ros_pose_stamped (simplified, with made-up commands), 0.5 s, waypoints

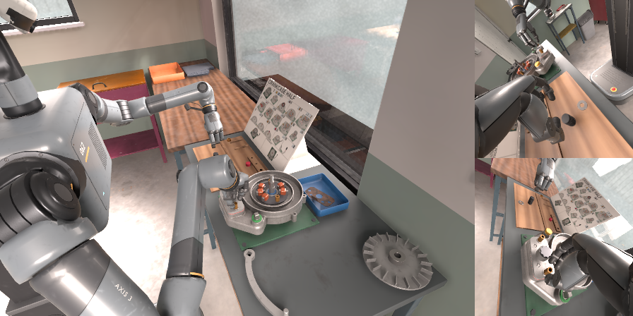R 437 -16 135, 0 -2 -100, 65 76 -2, 21, tips 16 27 124, 25 65 124, 6 66 124, -13 40 67. L 482 381 103, -1 1 -100, -1 100 1, 21, tips 17 -20 108, 26 -72 109, 6 -44 75, -13 -40 67. Base. Camera 286 -575 702, 24 78 -58, 93 -35 -8
right_pose: {position: {x: 0.4374, y: -0.0157, z: 0.1349}, orientation: {x: 0.346, y: 0.938, z: -0.009, w: 0.002}}
right_gripper: {position: 0.0213}
right_thumb: {thumb_x: 0.0162, thumb_y: 0.0275, thumb_z: 0.1238}
right_index: {index_x: 0.0252, index_y: 0.0650, index_z: 0.1243}
right_middle: {middle_x: 0.0056, middle_y: 0.0655, middle_z: 0.1243}
right_ring: {ring_x: -0.0131, ring_y: 0.0401, ring_z: 0.0668}
left_pose: {position: {x: 0.4816, y: 0.3812, z: 0.1031}, orientation: {x: 0.003, y: -1.000, z: -0.005, w: 0.003}}
left_gripper: {position: 0.0212}
left_thumb: {thumb_x: 0.0174, thumb_y: -0.0203, thumb_z: 0.1076}
left_index: {index_x: 0.0263, index_y: -0.0723, index_z: 0.1086}
left_middle: {middle_x: 0.0056, middle_y: -0.0437, middle_z: 0.0747}
left_ring: {ring_x: -0.0131, ring_y: -0.0405, ring_z: 0.0666}
base: {forward: 0.0000, left: 0.0000, turn_left: 0.000}

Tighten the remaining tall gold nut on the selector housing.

right_pose: {position: {x: 0.4378, y: -0.0169, z: 0.1441}, orientation: {x: 0.345, y: 0.939, z: -0.009, w: 0.002}}
right_gripper: {position: 0.0210}
right_thumb: {thumb_x: 0.0163, thumb_y: 0.0276, thumb_z: 0.1238}
right_index: {index_x: 0.0256, index_y: 0.0651, index_z: 0.1243}
right_middle: {middle_x: 0.0056, middle_y: 0.0653, middle_z: 0.1242}
right_ring: {ring_x: -0.0133, ring_y: 0.0406, ring_z: 0.0666}
left_pose: {position: {x: 0.4825, y: 0.3800, z: 0.1031}, orientation: {x: 0.003, y: -1.000, z: -0.005, w: 0.003}}
left_gripper: {position: 0.0215}
left_thumb: {thumb_x: 0.0174, thumb_y: -0.0200, thumb_z: 0.1077}
left_index: {index_x: 0.0261, index_y: -0.0724, index_z: 0.1087}
left_middle: {middle_x: 0.0056, middle_y: -0.0437, middle_z: 0.0741}
left_ring: {ring_x: -0.0130, ring_y: -0.0404, ring_z: 0.0660}
base: {forward: 0.0000, left: 0.0000, turn_left: 0.001}
